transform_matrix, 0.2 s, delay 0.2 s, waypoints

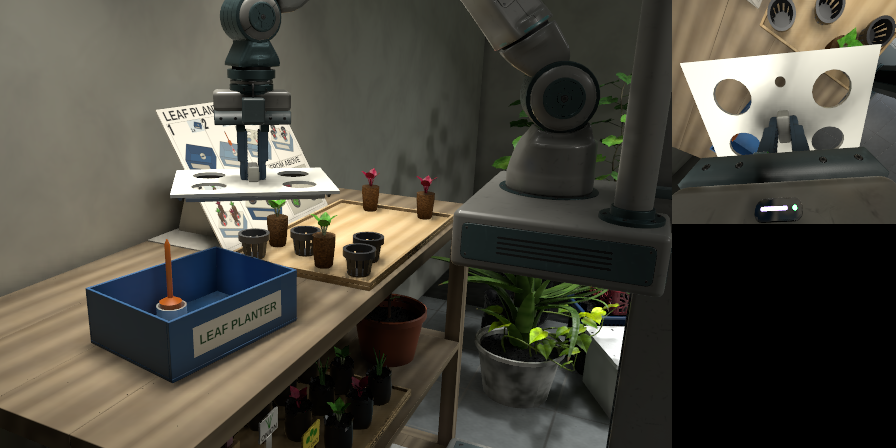R 453 331 204, 0 0 -100, -81 -59 -1, 16. Base. Camera -67 1150 404, 40 -87 -28, -91 -42 1
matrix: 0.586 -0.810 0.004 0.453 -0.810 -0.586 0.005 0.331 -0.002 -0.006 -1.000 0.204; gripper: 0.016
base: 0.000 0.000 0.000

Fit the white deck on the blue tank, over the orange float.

matrix: 0.803 -0.596 0.004 0.454 -0.596 -0.803 0.007 0.389 -0.001 -0.008 -1.000 0.196; gripper: 0.010
